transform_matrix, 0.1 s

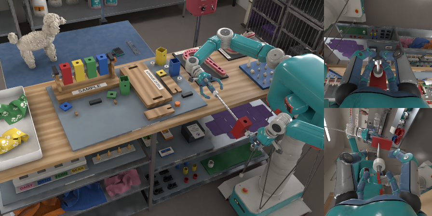R 446 -252 182, -8 98 -16, -49 -18 -85, 64, tips 0 -39 123, 38 0 123, 0 39 123, -39 0 123. L 420 77 121, 3 -34 -94, 66 71 -24, 16, tips 0 14 121, 14 0 122, 0 -15 122, -15 0 122. Base. Camera 1311 730 1256, -36 -63 -69, -89 45 6
right matrix: 0.866 -0.494 -0.078 0.446 -0.015 -0.181 0.983 -0.252 -0.500 -0.851 -0.164 0.182; gripper: 0.064; thumb: 0.000 -0.039 0.123; index: 0.038 0.000 0.123; middle: 0.000 0.039 0.123; ring: -0.039 0.000 0.123
left matrix: -0.748 0.663 0.027 0.420 0.617 0.711 -0.338 0.077 -0.243 -0.236 -0.941 0.121; gripper: 0.016; thumb: 0.000 0.014 0.121; index: 0.014 0.000 0.122; middle: 0.000 -0.015 0.122; ring: -0.015 0.000 0.122
base: 0.000 0.000 0.000

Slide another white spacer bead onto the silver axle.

right matrix: 0.866 -0.494 -0.078 0.447 -0.014 -0.181 0.983 -0.267 -0.500 -0.851 -0.163 0.184; index: 0.039 0.000 0.123
left matrix: -0.748 0.663 0.028 0.419 0.614 0.707 -0.350 0.077 -0.252 -0.245 -0.936 0.122; gripper: 0.001; thumb: -0.001 -0.010 0.105; index: -0.023 -0.008 0.092; middle: -0.002 0.023 0.085; ring: 0.026 -0.005 0.075
